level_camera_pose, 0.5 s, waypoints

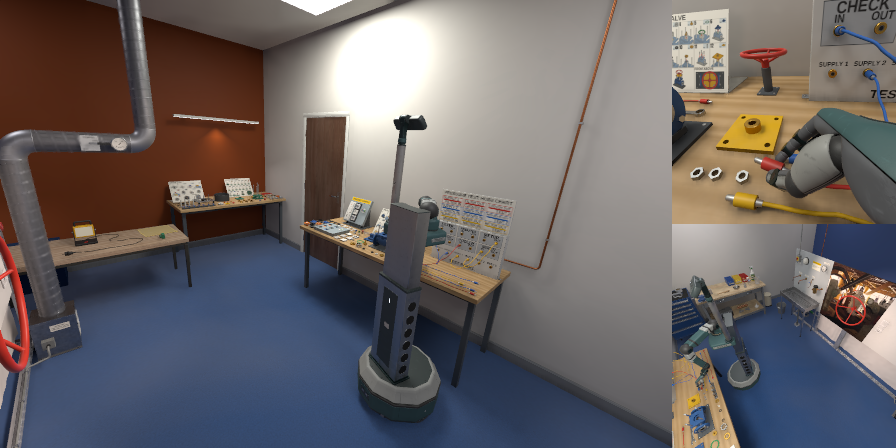R 667 885 2132, -38 72 57, 84 2 54, 3, tips 15 34 124, 16 60 125, 7 45 63. Base. Camera 1711, 2 28 96, 100 -5 0
R667721783462572557584502554003t500500500i500500500m500500500 B500500500

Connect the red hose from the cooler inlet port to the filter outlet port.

R667718783462572557584502554000t500508498i501492498
